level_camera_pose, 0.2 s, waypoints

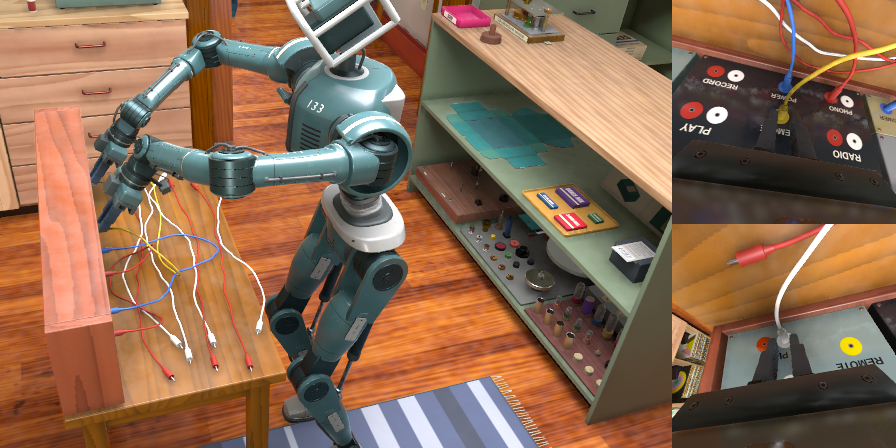R -563 1036 1597, -54 82 -18, 33 1 -94, 17. L -459 976 1315, -54 82 -20, 34 0 -94, 18. Base. Camera 1979, 4 58 81, 100 -7 0
R359759649446582482533501406017 L385744579446582480534500406018 B500500500

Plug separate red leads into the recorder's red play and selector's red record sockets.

R364757652443582493513501401017 L396744569451582469553500415017
